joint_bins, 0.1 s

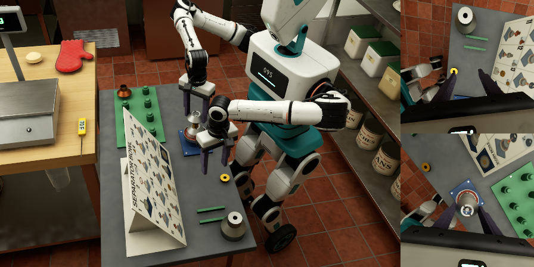R joints 118 27 -104 104 114 -84 45, 407 -82 1029, 0 0 -100, 46 -89 0, 67. L joints 127 29 -124 93 -59 77 -42, 482 161 1021, 0 0 -100, 100 -5 0, 68. Torso joints 356. Base. Camera 967 785 1953, -40 -59 -70, -85 53 4

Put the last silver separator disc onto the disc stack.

126 129 126 130 125 131 129 113 128 128 128 128 128 128 128 136 128 128 128 128
